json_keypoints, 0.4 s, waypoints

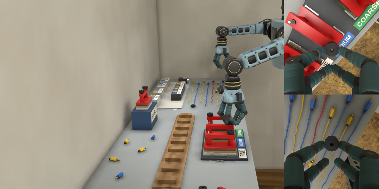R 371 -452 134, 0 0 -100, -92 -39 0, 22, tips 19 -19 131, 19 20 131, -19 13 129, -19 -13 130. L 338 591 102, 0 0 -100, -82 -57 0, 20, tips 19 18 130, 19 -18 131, -19 -4 126, -19 6 126. Base. Camera 383 2104 596, 19 -95 -24, -98 -18 -6
{"right": {"points": [370.7, -451.7, 253.9, 390.3, -444.1, 133.9, 351.8, -460.4, 133.9], "thumb": [18.8, -18.5, 131.1], "index": [18.6, 19.5, 131.0], "middle": [-18.6, 12.9, 129.5], "ring": [-18.6, -12.7, 129.5]}, "left": {"points": [338.5, 590.5, 222.3, 322.1, 579.9, 102.3, 354.8, 602.3, 102.4], "thumb": [18.6, 18.2, 130.3], "index": [18.6, -17.7, 130.6], "middle": [-18.6, -4.0, 125.8], "ring": [-18.6, 6.1, 126.0]}, "base": [0.0, 0.0, 0.000]}

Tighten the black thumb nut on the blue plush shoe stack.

{"right": {"points": [371.6, -454.1, 253.2, 383.2, -448.5, 133.3, 359.7, -458.3, 133.2], "thumb": [18.8, -14.5, 130.0], "index": [18.6, 12.7, 129.0]}, "left": {"points": [339.8, 589.7, 222.3, 318.4, 575.5, 102.2, 361.3, 604.7, 102.3], "thumb": [19.3, 26.0, 130.6], "index": [18.6, -24.9, 130.9], "middle": [-18.6, -16.1, 128.5], "ring": [-18.6, 17.3, 128.7]}, "base": [-0.1, 0.2, 0.000]}
